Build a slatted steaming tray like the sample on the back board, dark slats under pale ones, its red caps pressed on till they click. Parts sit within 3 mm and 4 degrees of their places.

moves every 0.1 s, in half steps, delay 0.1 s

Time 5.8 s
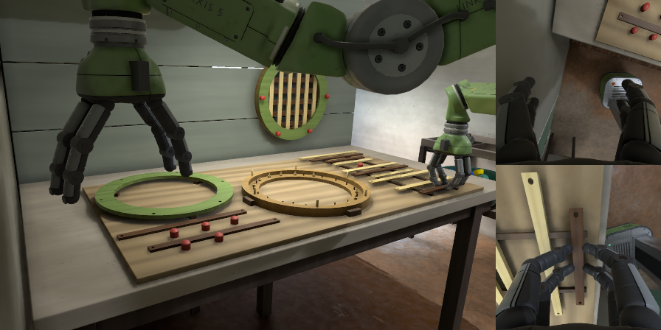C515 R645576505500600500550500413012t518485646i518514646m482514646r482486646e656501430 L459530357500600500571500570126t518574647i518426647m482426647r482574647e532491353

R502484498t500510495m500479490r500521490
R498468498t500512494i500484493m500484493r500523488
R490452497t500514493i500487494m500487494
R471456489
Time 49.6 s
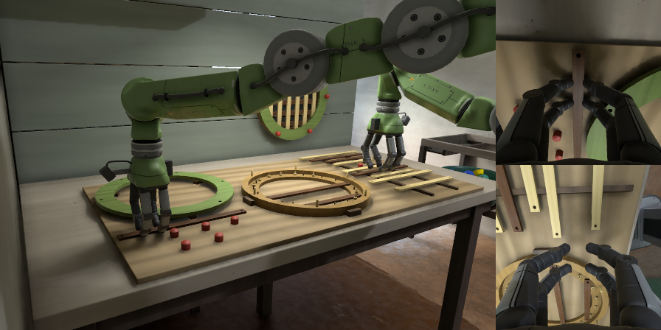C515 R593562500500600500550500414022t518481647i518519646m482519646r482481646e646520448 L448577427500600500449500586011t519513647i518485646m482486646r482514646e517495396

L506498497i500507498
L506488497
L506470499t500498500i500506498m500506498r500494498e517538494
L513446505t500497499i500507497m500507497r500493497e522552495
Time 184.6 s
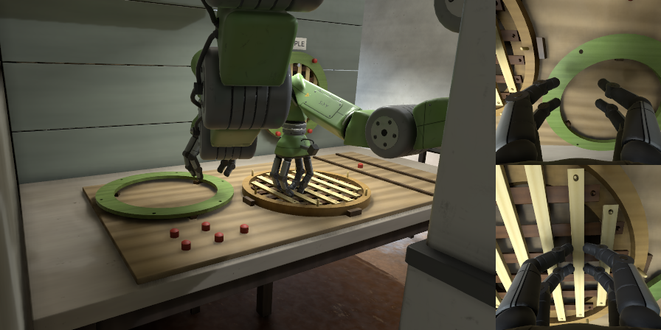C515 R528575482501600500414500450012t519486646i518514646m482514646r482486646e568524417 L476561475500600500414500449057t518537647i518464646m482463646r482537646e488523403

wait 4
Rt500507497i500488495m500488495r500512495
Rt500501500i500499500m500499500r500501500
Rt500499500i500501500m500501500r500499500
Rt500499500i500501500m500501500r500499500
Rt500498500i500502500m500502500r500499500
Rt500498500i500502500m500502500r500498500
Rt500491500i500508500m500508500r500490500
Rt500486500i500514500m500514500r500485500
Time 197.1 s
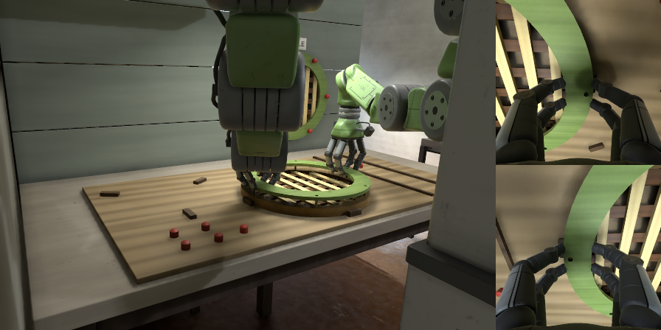C515 R571568513500600500414500449035t519475646i518526646m482526646r482475646e579515437 L506568475500600500414500449035t519525646i518474646m482474646r482525646e502528401

R500508496i501468487m501467486r501532487 L500508496
R500508498t499522492i501468487m501467486r501531487 L500508496
R500510498i501468487m501467486r501531487 L500508498
R500508496i501468487m501467486r501531487 L500510498
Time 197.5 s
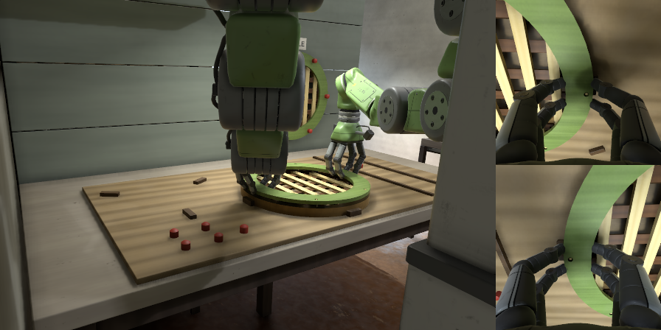C515 R571571513500600500414500450036t518475646i518526646m482526646r482475646e579516437 L506570475500600500414500449035t519525646i518474646m482474646r482525646e501529401

R500508496i501468487m501467486r501531487 L500508496
R500506496i501468487m501467486r501531487 L500506496
Ri501468487m501467486r501531487
R500498498i501468487m501467486r501531487
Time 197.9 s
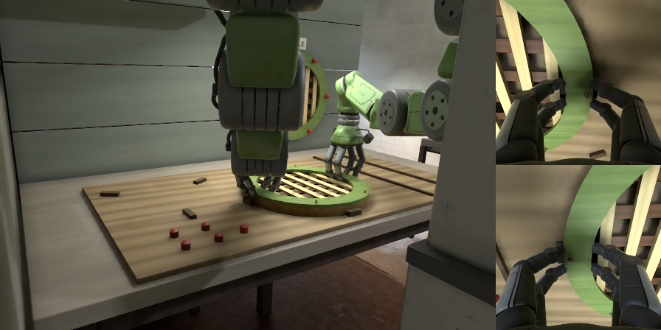C515 R571573513500600500414500450036t518475646i518526646m482526646r482475646e579517437 L506572475500600500414500449035t519525646i518474646m482474646r482525646e502530400

Ri501468487m501467486r501531487
Ri501468487m501467486r501531487
Rt500516495i501476492m501476492r501523492 Lt500484495i500523492m500523492r500478492
Rt500505499i500493499m500493499r500507499 Lt500495499i500507499m500507499r500493499
Rt500499500i500501500m500501500r500499500 Lt500501500i500499500m500499500r500501500
R500500496t500499500i500501500m500501500r500499500 Lt500501500i500499500m500499500r500501500
Rt500498500i500501500m500501500r500499500 Lt500502500i500499500m500499500r500501500
Rt500498500i500502500m500502500r500498500 Lt500502500i500498500m500498500r500502500
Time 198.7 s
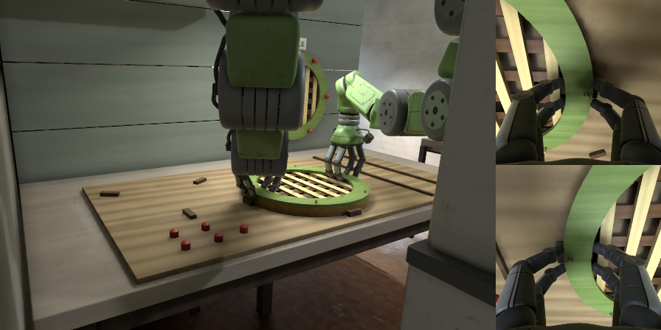C515 R571573513500600500414500450040t518473646i518529646m482529647r482473647e579517437 L506572475500600500414500449040t519528647i518472646m482471647r482528646e502530400

Rt500494500i500506500m500506500r500494500 Lt500506500i500494500m500495500r500506500
Ri500506500m500506500r500493500 Lm500494500r500506500
Ri500506500m500507500r500495500
Ri500506500r500498500 Li500496500
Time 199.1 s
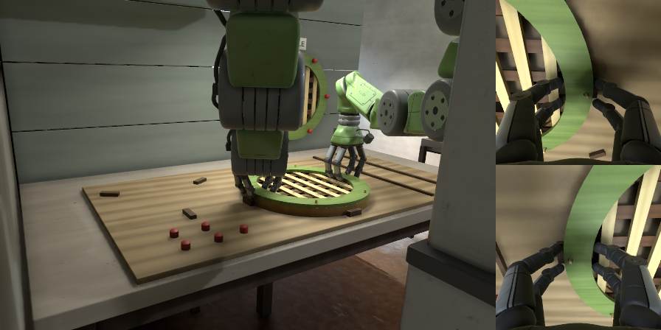C515 R572573513500600500414500450049t518467646i518531646m482531646r482467647e579518437 L506572475500600500414500449048t519533647i518468646m482468646r482533646e502530400

R498494496m500506500 L500494498
R498474496m500506500 L500474498i500496500m500496500
R498452498i500504501 L500454498m500498500
R500440498i500499500m500499500 L500442498i500500501m500500501
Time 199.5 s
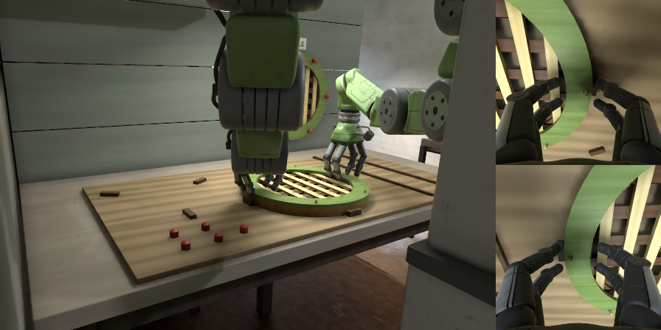C515 R571569513500600500414500449054t518466646i518536646m482537646r482466647e579517437 L506569475500600500414500449052t519534647i518465646m482465646r482534646e502529401

R500444496m500497500 L500446496m500501500
R500466496i500497500 L500468496i500502500
hold
hold
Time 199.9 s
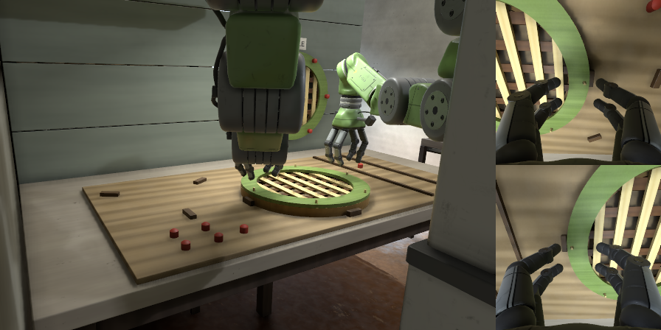C515 R571560513500600500414500450052t518466646i518535646m482535646r482466647e579512437 L506561475500600500414500449052t519534647i518465647m482466647r482534646e502525402

hold
R500498498
L495498493t500497500i500503500m500503500r500497500
L486498484t500491500i500509500m500509500r500491500
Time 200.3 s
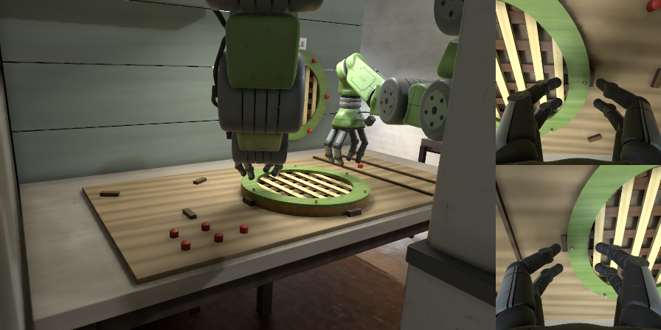C515 R571561513500600500414500449052t518466646i518534647m482535646r482466647e579512437 L506561475500600500414500449051t519534647i518466646m482466646r482534646e502525403

L472498469t500488500i500512500m500512500r500488500
L451498447t500490500i500511500m500511500r500489500
L433500431t500494498i500509498m500509498r500491498
L424500422t500498500i500501500m500501500r500499500
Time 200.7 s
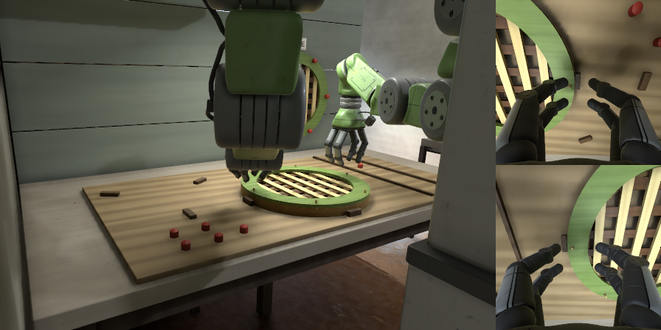C515 R571561513500600500414500449052t518466646i518534647m482535646r482466647e579512437 L499561467500600500414500449027t519521646i518478646m482477646r482522646e499526397

L424500420t500497499i500504499m500505499r500496499
L424502418t500490498i500514496m500514496r500487496
L422502421t500499500i500503500m500502500r500498500
L422502421t500503502i500496502m500496502r500504502
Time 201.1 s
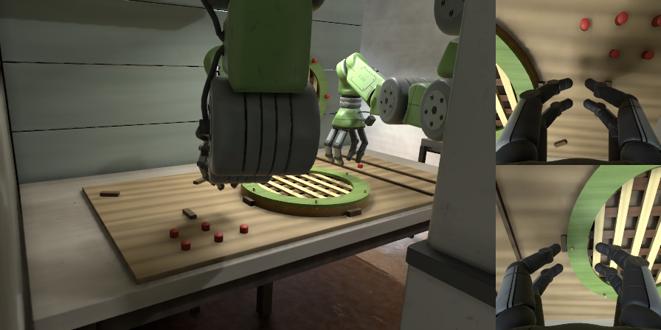C515 R571561513500600500414500449052t518466646i518534647m482535646r482466647e579512438 L483561451500600501414501449011t519514645i518487644m482487644r482513644e493527381

L422502421t500506502
L422502419
L424502422
L436506437
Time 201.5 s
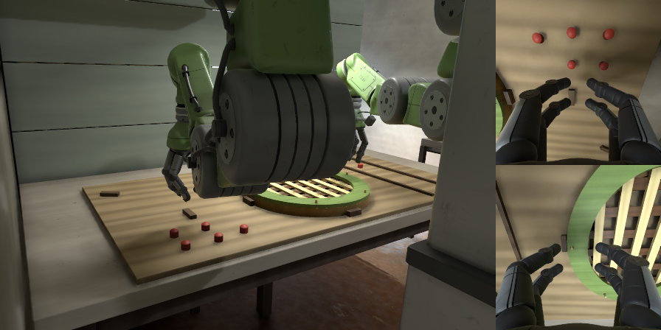C515 R571561513500600500414500449052t518466646i518534647m482535646r482466647e579512438 L465561432501600501414501449023t519520647i518480647m482480647r482520647e490527364

L452512453
L475528473
L491540489
L498538498
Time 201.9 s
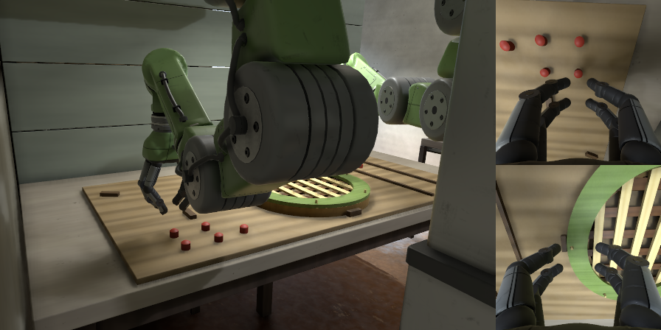C515 R571561513500600500414500449052t518466646i518534647m482535646r482466647e579512438 L459566426500600500414500449024t519520647i518480647m482480647r482520647e489529360

L500530498
L502516498
hold
hold
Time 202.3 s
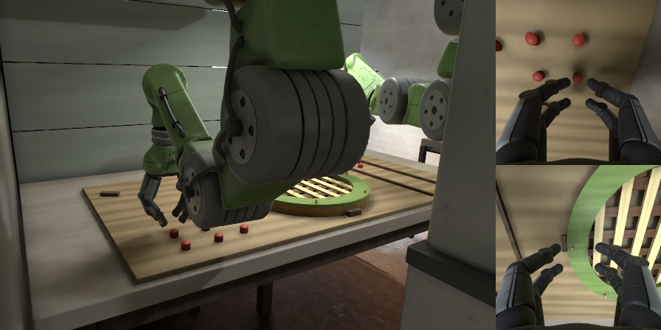C515 R571561513500600500414500449052t518466646i518534647m482535646r482466647e579512438 L459571426500600500414500449024t519520647i518480647m482480647r482520647e489534360

hold
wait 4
L500512498500502500500
L502524500e502510500
L502526500e502508498
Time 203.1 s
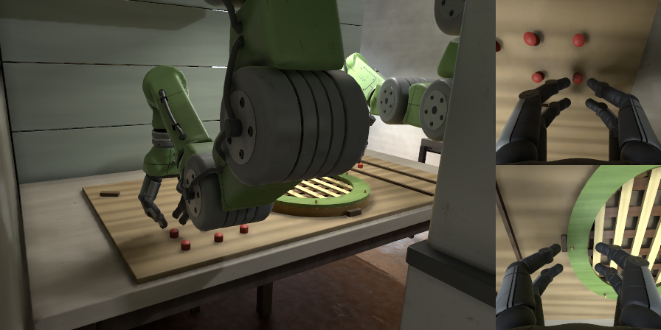C515 R571561513500600500414500449052t518466646i518534647m482535646r482466647e579512438 L459573426500600500414500449024t519520647i518480647m482480647r482520647e489535360

L500520498
L500512498
L500506498
hold
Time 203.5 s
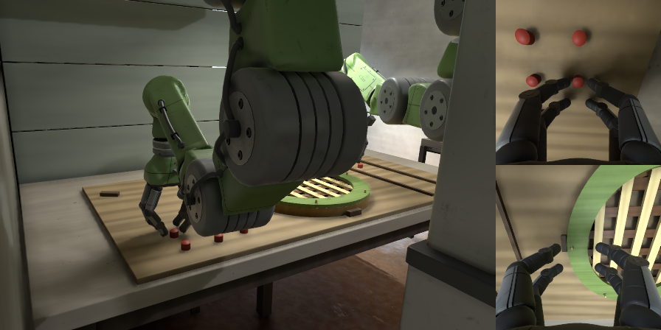C515 R571561513500600500414500449052t518466646i518534647m482535646r482466647e579512438 L459576426500600500414500450024t519520647i518480647m482480647r482520647e490536359

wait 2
Lt500495500i500506500m500506500r500495500
hold
Lt500495500i500506500m500506500r500495500
Lt500495500i500506500m500506500r500495500
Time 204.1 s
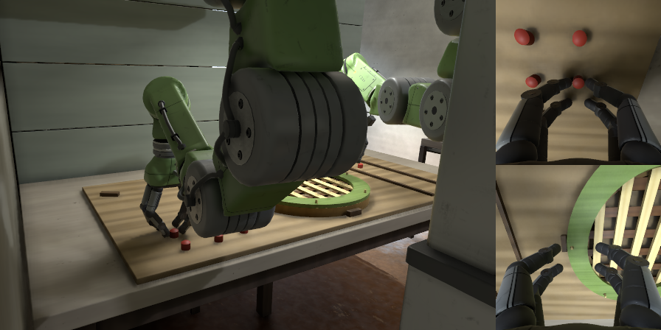C515 R571561513500600500414500449052t518466646i518534647m482535646r482466647e579512438 L459577426500600500414500450017t519516647i518484647m482484647r482517647e490537359

Lt499500500i500501500m500506500r500495500
Lm500506500r500495500
Lt500500499m500506500r500494500
Li500501499m500506500r500494500
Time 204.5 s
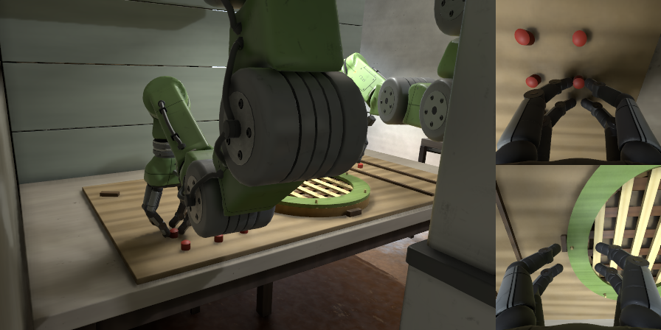C515 R571561513500600500414500449052t518466646i518534647m482535646r482466647e579512438 L459577426500600500414500450016t518517647i518484648m482491647r482511647e490537359

Lr500494500
Lt500496499i500507498m500504498r500496498
Lt500493497i500512496m500509495r500492495
Lt500489496i500516494m500514492r500488493
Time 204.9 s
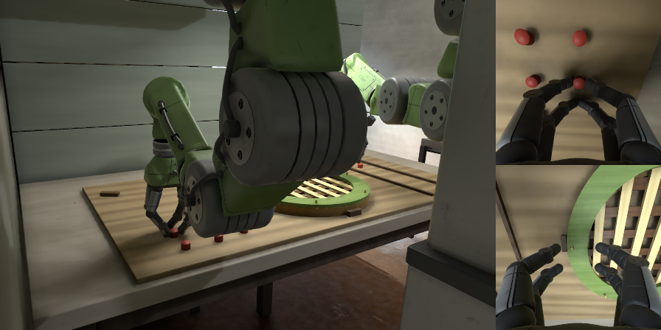C515 R571561513500600500414500449052t518466646i518534647m482535646r482466647e579512438 L459577426500600500414500450014t519516647i518485647m482494647r482507647e490537359

L500490498m500513493
L500474498
L504456502
L509440511
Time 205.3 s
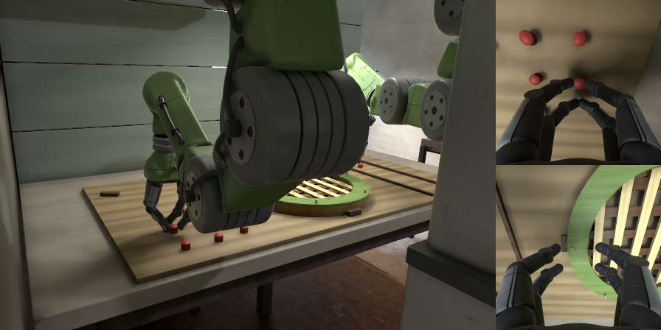C515 R571561513500600500414500449052t518466646i518534647m482535646r482466647e579512438 L459573426500600500414500450012t519515646i518486647m482496646r482507646e490535359

L524440529
L542452551
L559470570
L566486581
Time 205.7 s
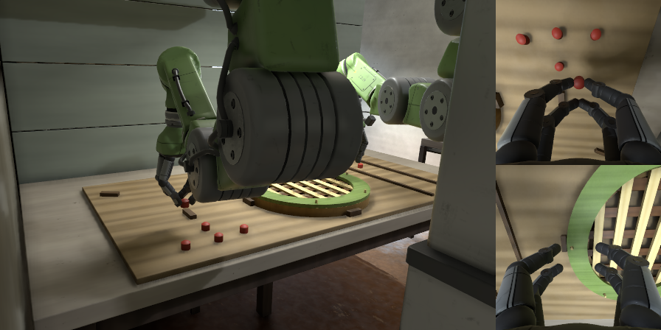C515 R571561513500600500414500449052t518466646i518534647m482535646r482466647e579512438 L465562435500600500414500450012t519515646i518486647m482496646r482507646e489528365

L570496582
L570498584
L570500582
L568498583
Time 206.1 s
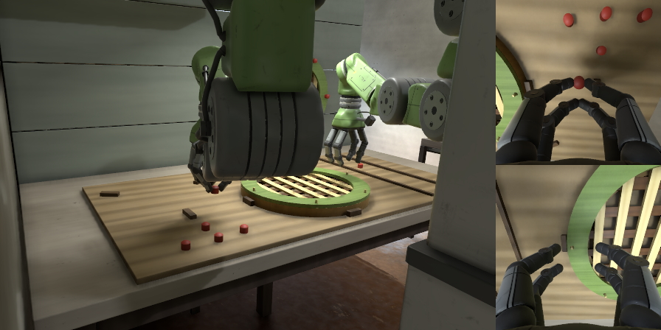C515 R571561513500600500414500449052t518466646i518534647m482535646r482466647e579512438 L480562453500600499414499450012t519515646i518486647m482496646r482507646e491526380

L568498583
L568498583
L563500575
L549500561
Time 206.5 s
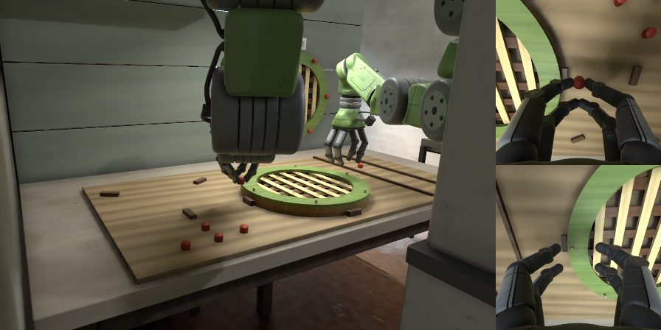C515 R571561513500600500414500449052t518466646i518534647m482535646r482466647e579512437 L494562471500600499414499450012t519515646i518486647m482496646r482507646e496523396

L533502538
L514506516
L502506502
hold
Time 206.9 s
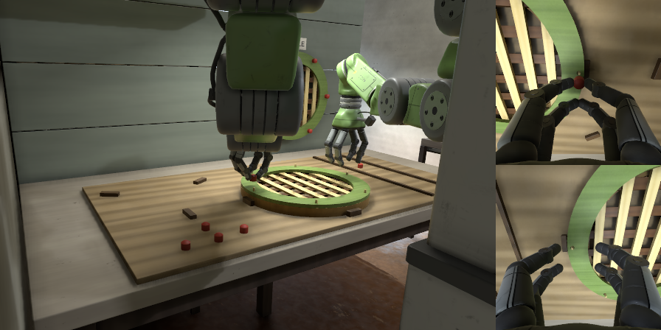C515 R571561513500600500414500449052t518466646i518534647m482535646r482466647e579512437 L501563479500600499414499450012t519515646i518486647m482496646r482507646e499520404

L498500496
hold
hold
hold
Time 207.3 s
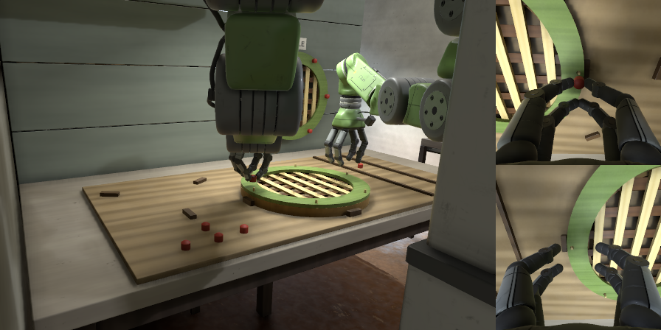C515 R571561513500600500414500449052t518466646i518534647m482535646r482466647e579512437 L500563479500600500414500450012t519515646i518486647m482496646r482507646e499521404

hold
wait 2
L501500494i501514494
L505502489i501514494
L505506489i501514494
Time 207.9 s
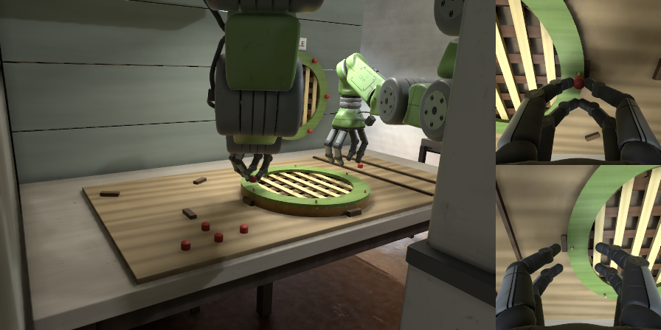C515 R571561513500600500414500449052t518466646i518534647m482535646r482466647e579512437 L501563478500600500414500450012t519515646i518486647m482496646r482507646e499521404

L503510492i501514494
L501512494i501514494
L500510496i502514494
L500506498i502514494
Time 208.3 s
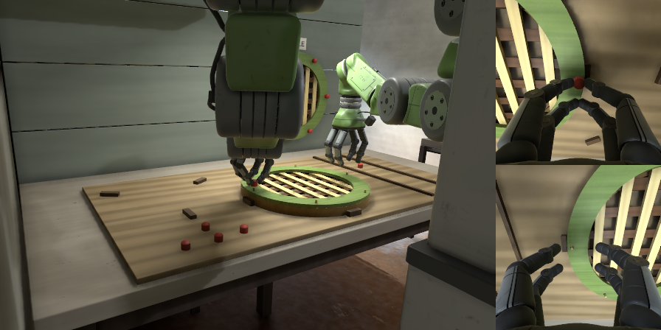C515 R571561513500600500414500449052t518466646i518534647m482535646r482466647e579512437 L501566477500600500414500450012t519515646i518486647m482496646r482507646e499523402

L500506498i502514494
Li502514494
L500504496i502514494
Li502514494
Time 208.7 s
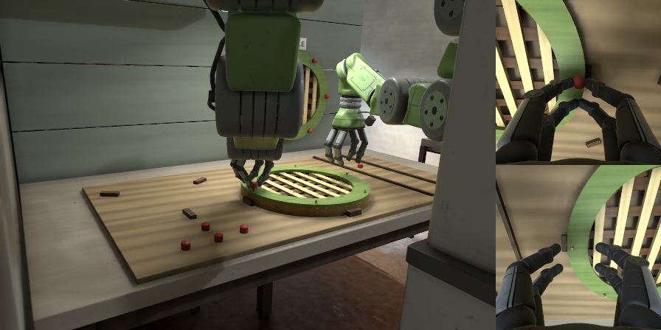C515 R571561513500600500414500449052t518466646i518534647m482535646r482466647e579512437 L501567477500600500414500450012t519515646i518486647m482496646r482507646e499523402

L500504496i502514494
Li502514494
Li502514494
Li502514494
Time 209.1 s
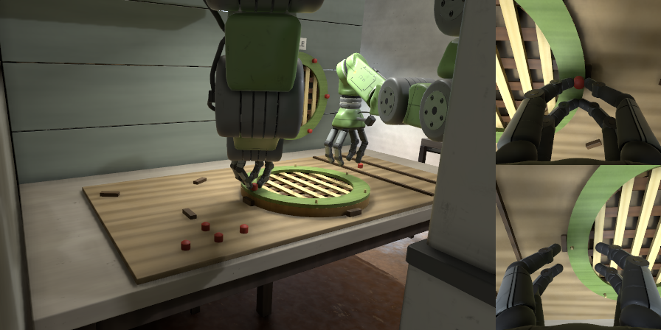C515 R571561513500600500414500449052t518466646i518534647m482535646r482466647e579512437 L501568477500600500414500450012t519515646i518486647m482496646r482507646e499524402

Li502514494
Li502514495
Li502514495
Li502514494
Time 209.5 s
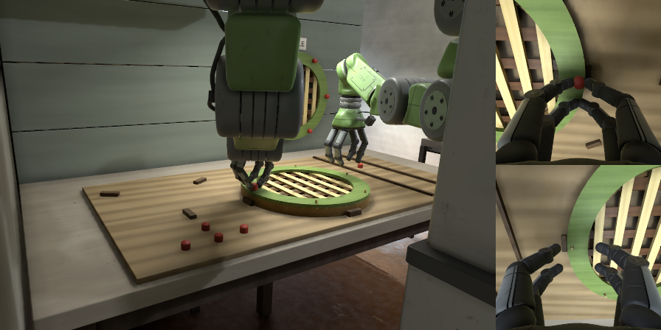C515 R571561513500600500414500449052t518466646i518534647m482535646r482466647e579512437 L501568477500600500414500450012t519515646i518486647m482496646r482507646e499524402

Li502514494
Li502514494
Li502514494
Li502514494
Lt500493497i502510496m500509496r500491496
L498500498t500497499i501504499m500503499r500497499
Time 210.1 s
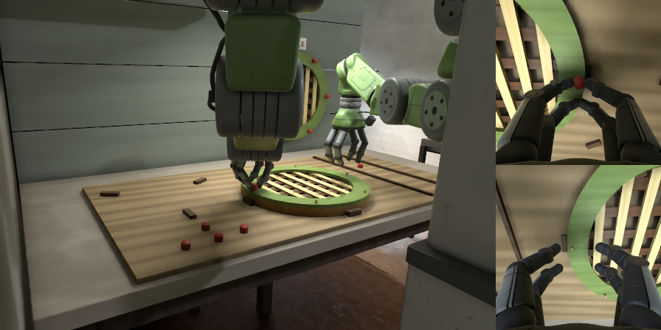C515 R571561513500600500414500449052t518466646i518534647m482535646r482466647e579512437 L501568477500600500414500450012t519515646i518486647m482496646r482507646e499524402

L498502498t500501500i500499500m500499500r500501500
Lt500501500i500499500m500499500r500501500
L500498496t500502500i500498500m500498500r500502500
L500486496t500502500i500498500m500498500r500502500
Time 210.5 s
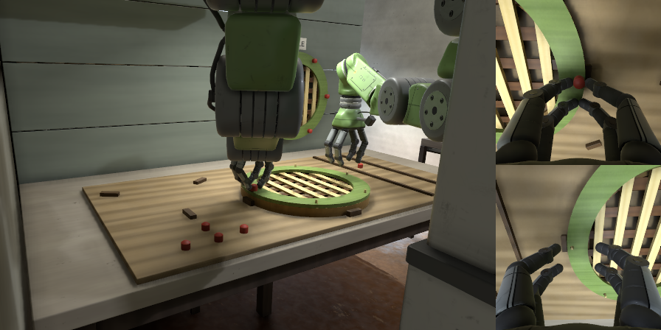C515 R571561513500600500414500449052t518466646i518534647m482535646r482466647e579512437 L501568477500600500414500450016t519517647i518484647m482494647r482509646e499524402

L500478496t500505500i500495500m500493500r500507500
L493476495m500488500r500510500
L485480490t500502500i500497499m500489500r500509500
L478490486t500499500
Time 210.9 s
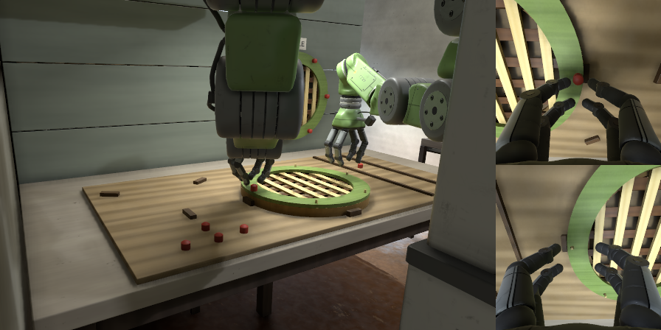C515 R571561513500600500414500449052t518466646i518534647m482535646r482466647e579512437 L500565477500600500414500450025t519522647i518480647m482486647r482516646e499523402

L476500485
L484510488
L495514495m500499500
L502520496
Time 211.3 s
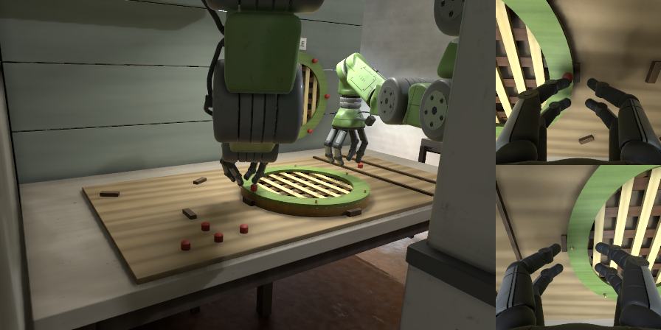C515 R571561513500600500414500449052t518466646i518534647m482535646r482466647e579512437 L497565475500600500414500450024t519520647i518480646m482481647r482520646e497524400

L504526496
L501534494i500498502
L499538494i500496504
L497538492i500494506
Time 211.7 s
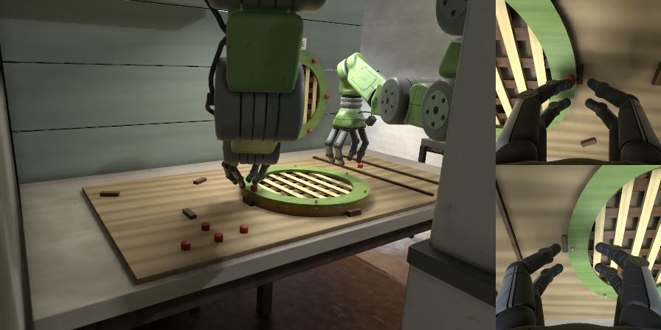C515 R572560513500600500414500450052t518466646i518534647m482535646r482466647e579512438 L498567475501600501414502450019t519520647i518485641m482480647r482520646e498525400

Li500492508
L493534489i500489509
Li500487510
L493532489i500485511
R500498500 L491518489i500483511
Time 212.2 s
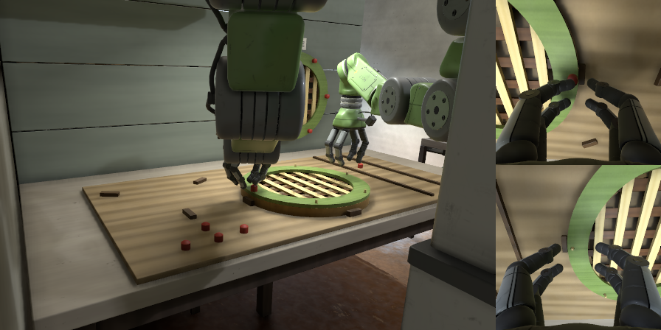C515 R572561513500600500414500449052t518466646i518534647m482535646r482466647e579512438 L499567476502600501414502449017t519520647i518487641m482480647r482520646e497525401

R502498500 L488504487i500482511
R504498500 L488486485i500482508
R508498497 L487474479i500484505
R513498494 L481476456
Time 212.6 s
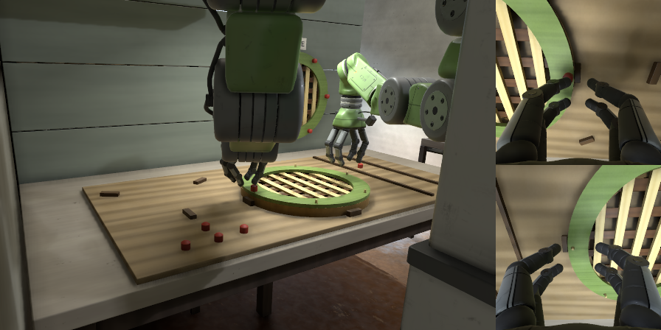C515 R572561513500600500414500449052t518466646i518534647m482535646r482466647e579512438 L497565474501600500414501449026t519520647i518479650m482480647r482520646e497524400

R517496492 L467482429i500504497
R521496491 L455492405i500510495
R523496493 L447496395i500510495
R523498493 L445500394
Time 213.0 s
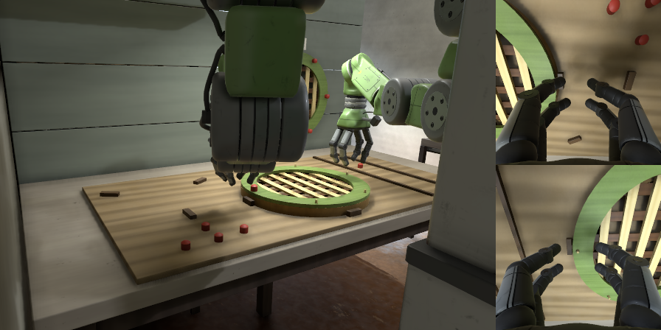C515 R576561513500600500414500450052t518466646i518534647m482535646r482466647e580512437 L491561462500600501414500450030t519520647i518474649m482480647r482520646e495526389

R528500495 L447502395
R530500495 L447502395i500501500
R530500495 L447500395
R527498493 L445500394
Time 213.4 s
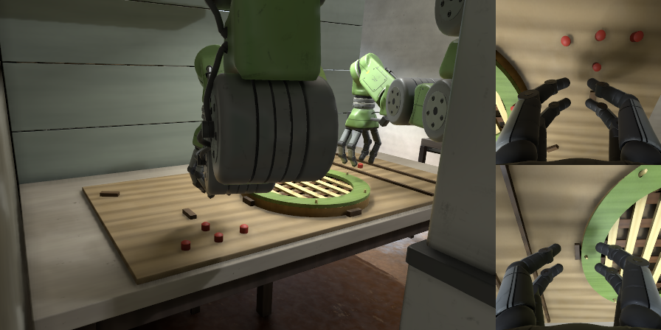C515 R581561512500600500414500449052t518466646i518534647m482535646r482466647e583512436 L480561440500600501414501450025t519520647i518479647m482480647r482520646e493527368

R525498493 L447502395
R520498496 L455504409
R518498496 L463508426
R514500496 L477524456
